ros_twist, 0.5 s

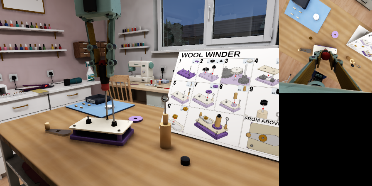R 668 107 219, 0 0 -100, 23 -97 0, 31. Base. Camera 208 -296 270, 84 49 -22, 50 -87 -4

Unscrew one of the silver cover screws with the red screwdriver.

twist: {linear: {x: -0.003, y: 0.006, z: 0.000}, angular: {x: -0.01, y: -0.01, z: 1.57}}
gripper: {position: 0.000}
cmd_vel: {linear: {x: 0.000, y: 0.000}, angular: {z: 0.000}}
